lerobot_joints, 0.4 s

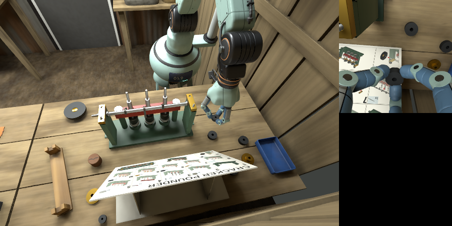R joints 0 14 102 1 48 -66, 483 2 214, 12 2 -99, 43 90 6, 19, tips 0 -17 146, 14 7 146, -16 9 146. Torso joints 238. Base. Camera 756 -238 685, -55 14 -82, 19 98 4
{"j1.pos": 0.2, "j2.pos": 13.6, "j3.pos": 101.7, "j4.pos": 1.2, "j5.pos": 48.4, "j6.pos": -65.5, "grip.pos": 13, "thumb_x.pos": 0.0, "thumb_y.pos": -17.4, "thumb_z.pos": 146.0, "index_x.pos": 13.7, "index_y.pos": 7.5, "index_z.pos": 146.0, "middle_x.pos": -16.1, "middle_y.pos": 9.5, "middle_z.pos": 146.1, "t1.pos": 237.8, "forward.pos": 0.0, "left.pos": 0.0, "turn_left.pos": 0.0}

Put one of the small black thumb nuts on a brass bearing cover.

{"j1.pos": 8.2, "j2.pos": 4.7, "j3.pos": 110.0, "j4.pos": 2.5, "j5.pos": 50.0, "j6.pos": -69.9, "grip.pos": 3, "thumb_x.pos": 0.0, "thumb_y.pos": -3.1, "thumb_z.pos": 138.7, "index_x.pos": -5.3, "index_y.pos": -1.5, "index_z.pos": 135.0, "middle_x.pos": 3.6, "middle_y.pos": -2.1, "middle_z.pos": 134.3, "t1.pos": 237.8, "forward.pos": 0.0, "left.pos": 0.0, "turn_left.pos": 0.0}
